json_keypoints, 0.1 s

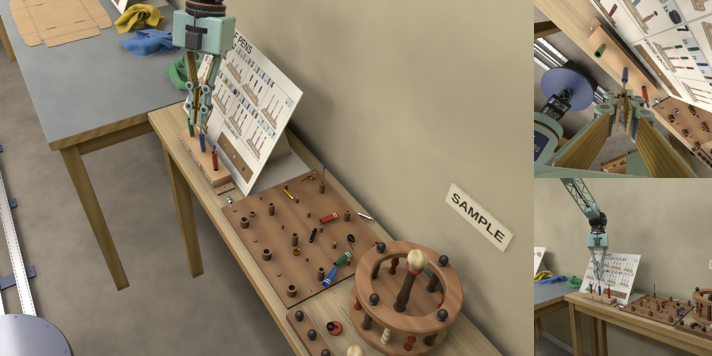R 765 -1 150, -27 -22 -94, 64 -77 -1, 4. Camera 453 -895 869, 35 61 -71, 87 -49 0
{"arm": {"points": [797.4, 24.8, 262.7, 757.2, 7.9, 150.3, 772.5, -10.5, 150.2]}}

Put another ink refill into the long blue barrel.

{"arm": {"points": [796.6, 24.7, 246.0, 758.4, 6.4, 133.3, 771.2, -9.0, 133.2]}}
